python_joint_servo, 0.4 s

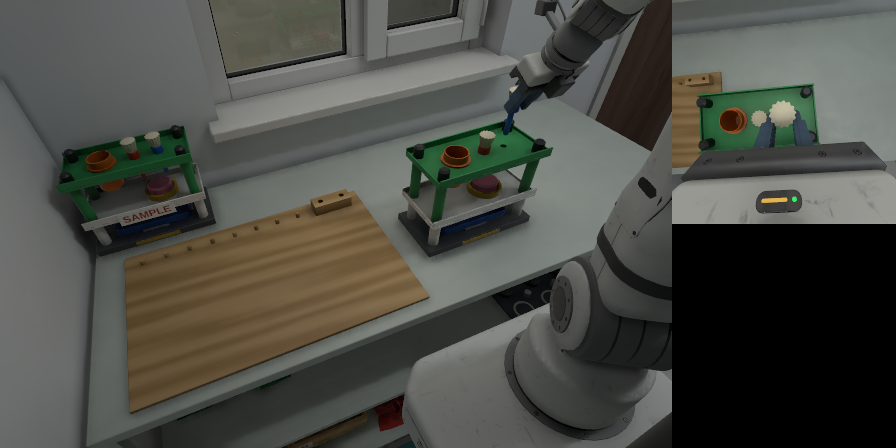R joints 34 1 125 29 33 -55, 471 -205 289, 48 -1 -88, -1 -100 0, 22. Torso joints 503. Base. Camera -70 375 674, 68 -25 -69, -38 -92 -5
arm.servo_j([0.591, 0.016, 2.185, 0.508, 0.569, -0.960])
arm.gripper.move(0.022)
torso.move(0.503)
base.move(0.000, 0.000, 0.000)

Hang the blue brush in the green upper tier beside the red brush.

arm.servo_j([0.592, 0.034, 2.207, 0.536, 0.533, -0.995])
arm.gripper.move(0.013)
